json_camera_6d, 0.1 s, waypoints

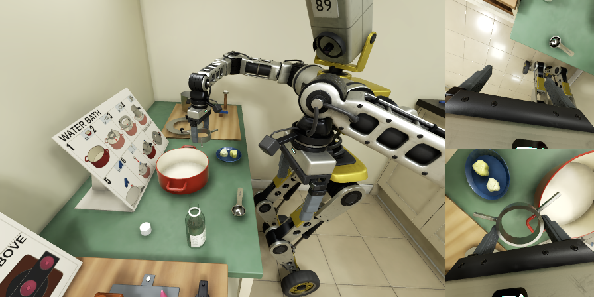R -90 -59 830, -3 83 55, -38 50 -78, 87. L 150 92 433, -3 84 55, -13 -55 83, 110. Base. Camera 530, 3 -84 -55
{"right": {"position": [-0.090, -0.059, 0.830], "rotation": [0.925, 0.231, -0.302, -0.379, 0.503, -0.777], "gripper": 0.087}, "left": {"position": [0.150, 0.092, 0.433], "rotation": [-0.991, 0.040, -0.124, -0.126, -0.547, 0.828], "gripper": 0.110}, "base": [0.000, 0.000, 0.000]}

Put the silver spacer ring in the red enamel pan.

{"right": {"position": [-0.129, -0.002, 0.760], "rotation": [0.875, 0.288, -0.388, -0.482, 0.471, -0.739], "gripper": 0.079}, "left": {"position": [0.150, 0.092, 0.433], "rotation": [-0.992, 0.040, -0.124, -0.125, -0.547, 0.827], "gripper": 0.110}, "base": [0.000, 0.000, 0.000]}
